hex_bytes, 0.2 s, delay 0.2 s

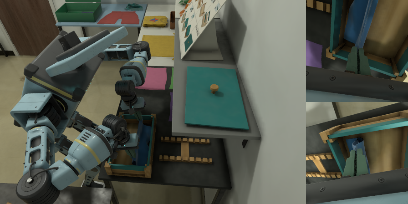R -111 810 501, 24 97 -2, -97 24 8, 2. L -91 812 720, 25 97 -2, -96 25 9, 2. Base. Camera 910, -2 70 72, 100 3 0

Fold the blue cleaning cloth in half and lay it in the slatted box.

8088C08707CB7E3807FFF7FA8C18757E2805800FDC800800800
